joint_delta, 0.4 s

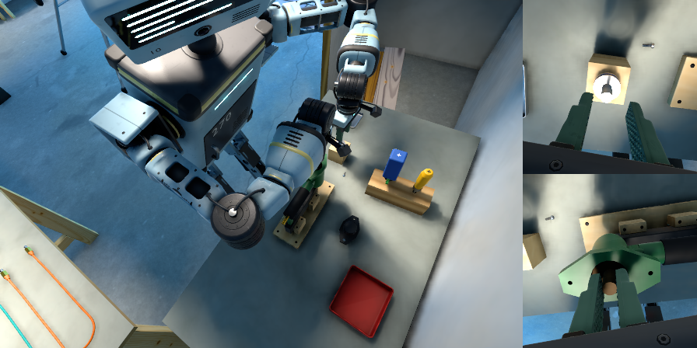R joints 109 12 -88 106 -92 92 -91, 389 19 975, 0 1 -100, 9 -100 -1, 14. L joints 108 51 -99 124 -97 82 -111, 393 206 911, -1 0 -100, -8 -100 1, 36. Torso joints 448. Base. Camera 594 -385 1673, -40 35 -85, 82 56 -15

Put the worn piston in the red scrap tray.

R512500512502515511502486 L500500500502499500502500
